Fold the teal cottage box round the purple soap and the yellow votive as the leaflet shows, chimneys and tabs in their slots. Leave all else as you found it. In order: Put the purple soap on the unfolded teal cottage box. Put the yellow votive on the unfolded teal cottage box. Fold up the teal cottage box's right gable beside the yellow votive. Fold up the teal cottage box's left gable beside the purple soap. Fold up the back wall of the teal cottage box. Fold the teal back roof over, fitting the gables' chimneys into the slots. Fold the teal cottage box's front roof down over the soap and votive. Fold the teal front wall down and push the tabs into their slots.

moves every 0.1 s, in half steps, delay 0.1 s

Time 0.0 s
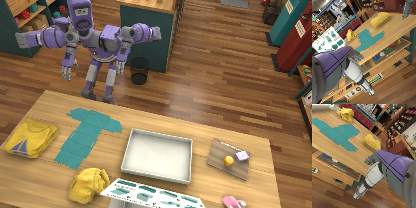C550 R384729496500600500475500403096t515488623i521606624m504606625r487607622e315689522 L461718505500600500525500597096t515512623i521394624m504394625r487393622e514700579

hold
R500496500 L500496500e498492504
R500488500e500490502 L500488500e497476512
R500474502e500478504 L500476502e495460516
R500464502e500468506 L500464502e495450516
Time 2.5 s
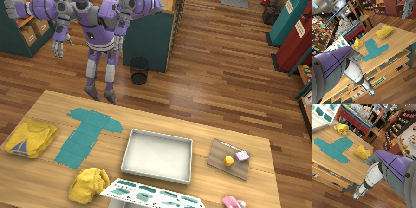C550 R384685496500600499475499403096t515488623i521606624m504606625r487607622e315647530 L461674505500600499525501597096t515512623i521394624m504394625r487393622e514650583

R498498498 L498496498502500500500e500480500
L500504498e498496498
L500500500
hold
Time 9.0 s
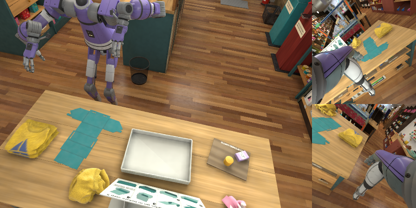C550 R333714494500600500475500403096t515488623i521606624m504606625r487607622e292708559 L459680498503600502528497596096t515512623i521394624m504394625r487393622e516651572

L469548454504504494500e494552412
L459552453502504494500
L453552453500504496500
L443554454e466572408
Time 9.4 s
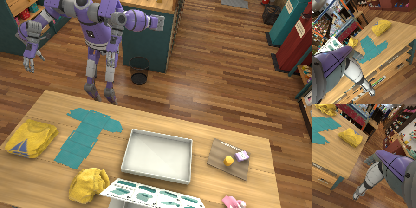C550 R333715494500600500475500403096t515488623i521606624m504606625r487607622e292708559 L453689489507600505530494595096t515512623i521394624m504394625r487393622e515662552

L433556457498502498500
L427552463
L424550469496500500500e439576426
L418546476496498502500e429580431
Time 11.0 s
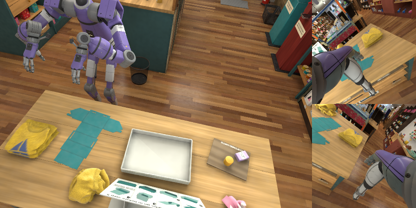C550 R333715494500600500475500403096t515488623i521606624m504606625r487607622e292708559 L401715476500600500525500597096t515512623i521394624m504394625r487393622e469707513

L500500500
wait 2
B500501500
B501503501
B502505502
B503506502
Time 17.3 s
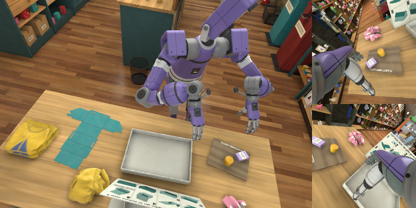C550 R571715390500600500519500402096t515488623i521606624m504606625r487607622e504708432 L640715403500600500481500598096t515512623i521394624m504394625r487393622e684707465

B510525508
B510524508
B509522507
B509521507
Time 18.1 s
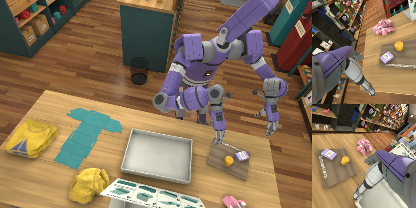C550 R596715385500600500523500403096t515488623i521606624m504606625r487607622e528708425 L664715401500600500477500597096t515512623i521394624m504394625r487393622e707707466

B506513504
B505511504
B504509503
B503507502
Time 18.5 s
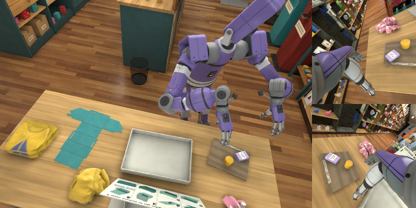C550 R603715384500600500524500403096t515488623i521606624m504606625r487607622e535708422 L671715401500600500476500597096t515512623i521394624m504394625r487393622e713707466

B502506502
B502504502
B501503501
hold
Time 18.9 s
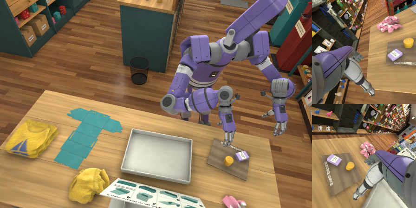C550 R607715384500600500525500403096t515488623i521606624m504606625r487607622e539708422 L675715401500600500476500597096t515512623i521394624m504394625r487393622e716707466

hold
hold
hold
hold
R473508482t500503501i500497501m500496500r500496500e461482509 L470520472500498500500t500497501i500503501m500504500r500504500e488492477
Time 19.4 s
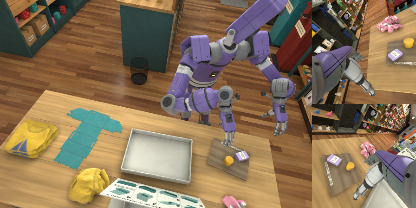C550 R607715384500600500525500403096t515488623i521606624m504606625r487607622e539708422 L674715401500600500476500597096t515512623i521394624m504394625r487393622e717707466

R444516466500498500500t500509501i500491501m500490500r500490500e429472523 L440540444500496500500t500491501i500509501m500509500r500510500e465498454
R427522457t500512501i500489501m500488500r500488500 L425548433500494500500t500488501i500511501m500512500r500512500e442510446
R427522457t500512500i500488500m500488500r500488500 L423550431t500488500i500512500m500512500r500512500
R431520457500498500500t500503500i500499500m500499500r500494500 L425552433498496500500t500497500i500501500m500501500r500505500
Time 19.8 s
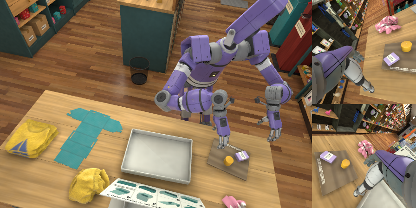C550 R597717378500600500525500403086t515496625i521597626m504597625r488598622e528704426 L665721392500600500473500596086t515504625i521403626m504402625r488402622e710707458

R437518460t500506500i500497500m500497500r500494500 L427550433498494500500t500491501i500505501m500503500r500504500
R460512475t500503500i500498500m500498500r500498500 L427548433498494500500t500498500i500499500m500501500
R485506491t500505500i500496500m500495500r500497500 L431546437498496500500t500492500i500505500m500504500
Ri500496500m500495500 L455530459t500488500i500506500m500504500
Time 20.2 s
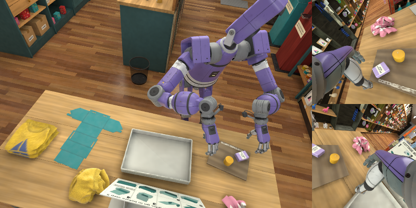C550 R585721370500600500526500404073t515504624i521591626m504592625r488589622e520702431 L649732378500600501470499595072t515495625i521409626m504408625r488409622e695710449

Rt500507500m500498500 Lt500502500i500501500m500502500
R500498502t500501500i500499500m500498500
Ri500499500
L500506500
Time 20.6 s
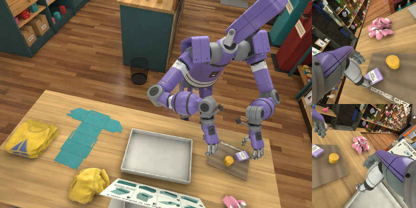C550 R585721370500600500526500404064t515509624i521588626m504588625r488588622e520702431 L644735372500600500469500595067t515493625i521411626m504411625r488410622e688711446

L500532500500504500500
L502560502500506500500e511520517
L504564504e509520519
L502552502500502500500
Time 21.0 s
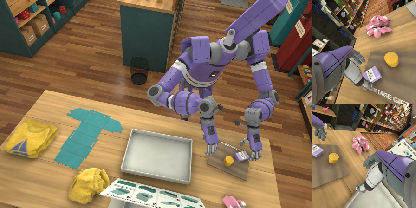C550 R585721370500600500526500404065t515507624i521587626m504587625r488588622e519702431 L644740373500600500471500596071t515496625i521410626m504411625r488410622e689713448

L500544500
L500540500
L500524500
hold
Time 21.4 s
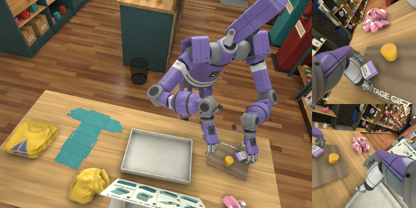C550 R585721370500600500526500404065t515507624i521587626m504587625r488588622e519702432 L644752373500600500472500596071t515496625i521410626m504411625r488410622e689716451

hold
Lt500499500m500503500r500503500
Lt500493500i500506500m500508500r500508500
Lt500490500i500510500m500512500r500512500
Lt500490500i500510500m500512500r500512500
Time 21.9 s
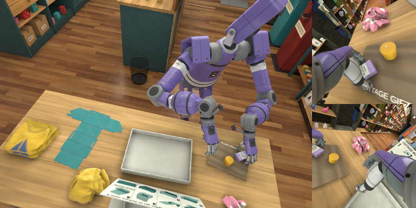C550 R585721370500600500526500404065t515507624i521587626m504587625r488588622e519702432 L644753373500600500472500596067t515494625i521411626m504414625r488413622e689717451

Lt500491500i500510500m500512500r500512500
Lt500491500i500512500m500505500r500505500
Lt500491500i500506500m500505500r500505500
Lt500501499i500502499m500501499r500504500
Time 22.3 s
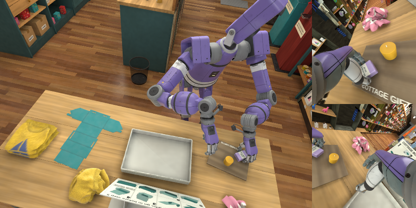C550 R585721370500600500526500404065t515507624i521587626m504587625r488588622e519702432 L644753373500600500472500596044t515484625i521423626m504426626r488426622e689717451

Lt500495499i500504499m500503499r500505500
Lt501487497i500508498m500505498r500502500
Lt501481497i500509498m500505499r500502499
L500500500
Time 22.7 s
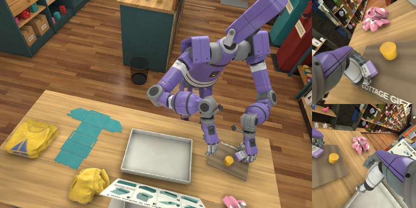C550 R585721370500600500526500404065t515507624i521587626m504587625r488588622e519702431 L644753373500600500472500596042t515484625i521427625m504428625r487430622e689717451

Lt500481497i500510498m500506499
hold
hold
L500462500
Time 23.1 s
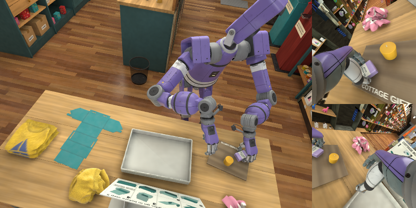C550 R585721370500600500526500404065t515507624i521587626m504587625r488588622e519702432 L644753373500600500472500596040t516483625i521427625m504428625r487429621e689717451

L500426500
L500408500
L502414502e508464475
L508420505500502500500e515464481
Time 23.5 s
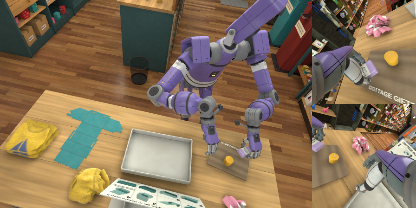C550 R585721370500600500526500404065t515507624i521587626m504587625r488588622e519702431 L644738373500600500472500596040t516483625i521427625m504428625r487429621e690713448

R508502499 L515436511500506500500
R538512493 L521450519500520500500
R571524489 L530468526502532500500
R589530486500498500500 L538480529502536500500
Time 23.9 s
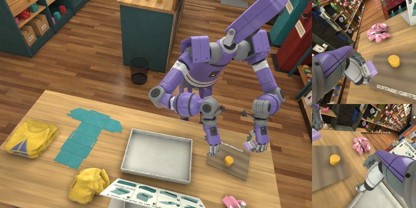C550 R590723370500600500526500404065t515507624i521587626m504587625r488588622e522703430 L647726376500600500482500598040t516483625i521427625m504428625r487429621e694707446

R591530486 L542488533500536502500
R587528488 L541492535500538502500
R589528488 L543492537500538500500
R587528486 L543492537502536500500
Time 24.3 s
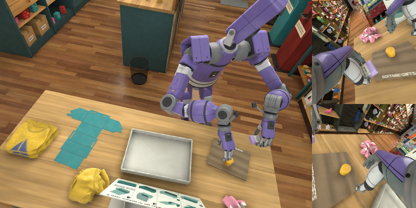C550 R609729367500600500527500404065t515507624i521587626m504587625r488588622e538709423 L656723383500600500510500600040t516483625i521427625m504428625r487429621e707707454

R581528488 L543492537502536500500
R554518492 L543490537500538500500
R518506499498498500500 L543492535500538502500t499482496i499510498
L543492535502538502500
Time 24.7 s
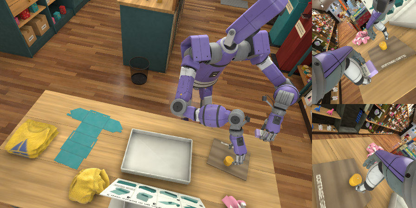C550 R623734365500600501527501404065t515507624i521587626m504587625r488588622e552712419 L664722390501600500533500595040t516483625i521427625m504428625r487429621e717704464

L541492535502536500500
L543492537500536500500
L540492533500534500500
L525494520500522500500
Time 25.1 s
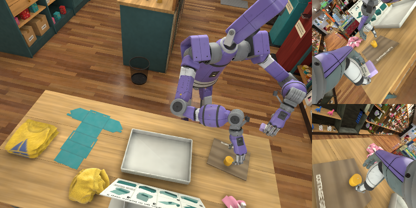C550 R623734365500600500528500404065t515507624i521587626m504587625r488588622e552712420 L674720399500600499560500580040t515483624i521427625m504428625r487429621e725701474

L509498507
hold
L500500500502500500500
hold
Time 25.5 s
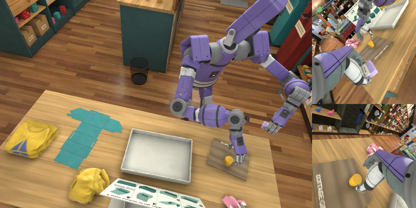C550 R623734365500600500528500404065t515507624i521587626m504587625r488588622e552712420 L676719401500600500565500576040t515483624i521427625m504428625r487429621e727700477

hold
R500532498e494506504
R500560496 Le504494502
R500566496
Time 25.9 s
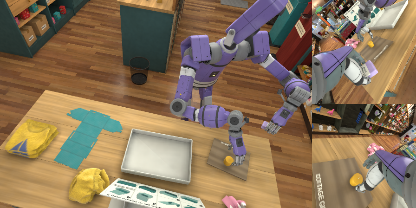C550 R623738364499600500528500404065t515507624i521587626m504587625r488588622e552712420 L676720401500600500565500576040t515483624i521427625m504428625r487429621e727700477

R502552498
R500546502
R500538500
R500524500
